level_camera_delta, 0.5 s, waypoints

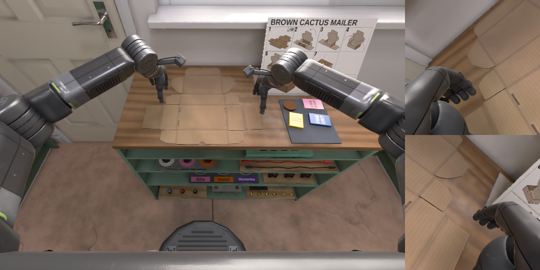R 218 524 504, 0 99 -16, 0 16 99, 96, tips 15 -12 123, 21 106 124, 4 106 126, -13 107 122, -28 105 102. L -147 490 516, 0 99 -13, 0 -13 -99, 64, tips 15 -6 125, 21 -84 125, 4 -85 125, -12 -86 122, -28 -88 109. Base. Head 0 55. Camera 1399, 0 83 55, 100 0 0

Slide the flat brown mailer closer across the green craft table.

R486524512500500500500t500500500i500499500m500500500r500501499l500500501 L440562525496500500495t500497500i500500500r500500500l500500500 B500500500
